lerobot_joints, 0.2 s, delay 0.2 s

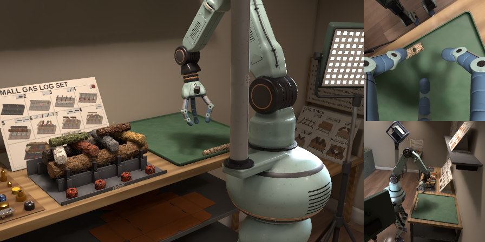R joints -3 18 123 1 53 -28, 315 20 146, -31 1 -95, 83 49 -27, 57, tips 0 -37 147, 32 18 147, -32 19 146. Torso joints 317. Base. Camera -848 1095 636, 73 -62 -30, -64 -77 3
{"j1.pos": -2.5, "j2.pos": 17.5, "j3.pos": 123.5, "j4.pos": 1.5, "j5.pos": 52.8, "j6.pos": -27.6, "grip.pos": 40, "thumb_x.pos": 0.0, "thumb_y.pos": -36.7, "thumb_z.pos": 146.8, "index_x.pos": 31.7, "index_y.pos": 18.5, "index_z.pos": 146.9, "middle_x.pos": -31.6, "middle_y.pos": 18.7, "middle_z.pos": 146.2, "t1.pos": 316.7, "forward.pos": 0.0, "left.pos": 0.0, "turn_left.pos": 0.0}

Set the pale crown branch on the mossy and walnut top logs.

{"j1.pos": 8.9, "j2.pos": 26.7, "j3.pos": 123.7, "j4.pos": -3.9, "j5.pos": 47.0, "j6.pos": -8.6, "grip.pos": 40, "thumb_x.pos": 0.0, "thumb_y.pos": -36.9, "thumb_z.pos": 147.0, "index_x.pos": 32.2, "index_y.pos": 18.4, "index_z.pos": 147.1, "middle_x.pos": -31.8, "middle_y.pos": 19.3, "middle_z.pos": 146.1, "t1.pos": 316.7, "forward.pos": 0.0, "left.pos": 0.0, "turn_left.pos": 0.0}
